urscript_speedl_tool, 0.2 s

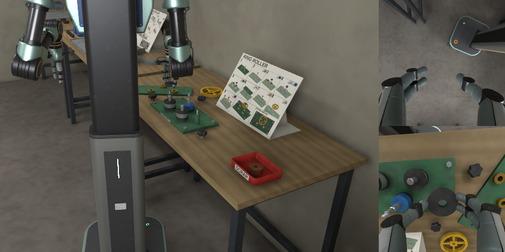R -74 702 1886, 0 100 0, -49 0 87, 51, tips 0 -34 145, 12 33 146, -12 34 146. L -589 646 1757, 0 100 0, 45 0 -89, 55, tips 0 37 145, 12 -35 147, -12 -36 147. Base. Camera 1687, 1 45 89, 100 -3 0

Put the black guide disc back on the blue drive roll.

speedl(in_tool([-0.038, -0.145, -0.070, 0.00, 0.00, 0.00]), a=5) # right
rq_move(182) # right
set_thumb([0.000, 0.000, 0.000]) # right
set_index([0.000, 0.000, 0.000]) # right
set_middle([0.000, 0.000, 0.000]) # right
speedl(in_tool([-0.001, -0.002, 0.001, 0.00, 0.00, 0.00]), a=5) # left
rq_move(141) # left
set_thumb([0.000, 0.000, 0.000]) # left
set_index([0.000, 0.000, 0.000]) # left
set_middle([0.000, 0.000, 0.000]) # left
set_base([0.000, 0.000, 0.00])
